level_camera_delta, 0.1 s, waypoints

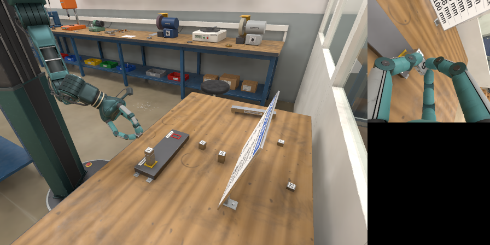R -167 387 546, 75 51 -42, -19 -43 -88, 14, tips 0 -21 152, 2 1 150, -19 11 153. Base. Camera 540, -1 55 84, 100 1 0

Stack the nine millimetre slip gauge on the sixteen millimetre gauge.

R479506486500502500486t500503499i500500500m504497498 B500500500
